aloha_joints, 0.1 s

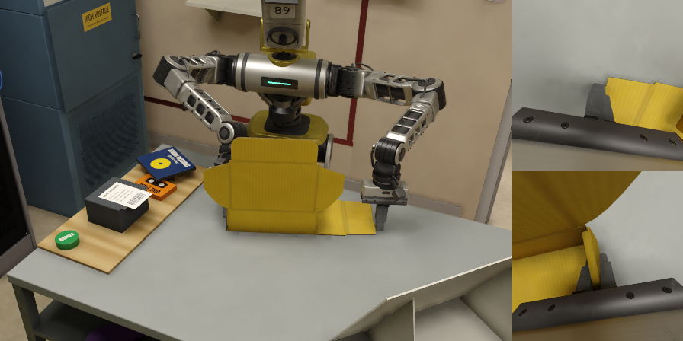R joints 110 13 -118 78 -90 56 58, 597 -37 29, 47 8 -88, 16 -99 0, 9. L joints 111 51 -118 79 -79 75 34, 540 350 14, 14 1 -99, 16 -99 1, 0. Torso joints 279. Camera 1773 284 933, -83 -18 -54, -22 98 1
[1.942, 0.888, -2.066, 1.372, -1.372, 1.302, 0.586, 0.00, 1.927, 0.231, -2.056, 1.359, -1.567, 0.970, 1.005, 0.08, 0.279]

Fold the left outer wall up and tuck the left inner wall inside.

[1.948, 0.925, -2.004, 1.349, -1.275, 1.309, 0.534, 0.00, 1.928, 0.230, -2.070, 1.379, -1.602, 0.945, 1.046, 0.06, 0.279]
